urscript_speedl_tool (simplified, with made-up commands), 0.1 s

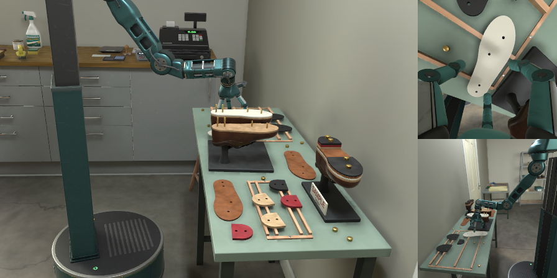R 122 564 1623, 18 98 0, 11 -2 -99, 91, tips 0 -54 152, 46 27 153, -47 27 153. Base. Camera 657, 1 39 92, 100 -3 0

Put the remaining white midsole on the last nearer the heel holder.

speedl(in_tool([-0.074, 0.022, 0.025, -0.08, -0.21, 0.66]), a=5)
rq_move(98)
set_thumb([0.000, 0.000, 0.000])
set_index([0.000, 0.000, 0.000])
set_middle([0.000, 0.000, 0.000])
set_base([0.000, 0.000, 0.00])
